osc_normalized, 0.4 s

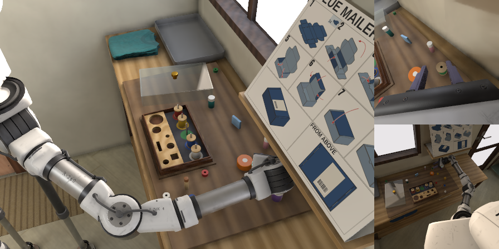R 913 66 79, 14 76 -63, 98 -19 -1, 46. Base. Camera 700 -580 877, -3 70 -71, 100 2 -3

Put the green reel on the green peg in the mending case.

[0.052, 0.010, -0.004, 0.000, 0.000, 0.000, 0.16, 0.000, 0.000, 0.000]
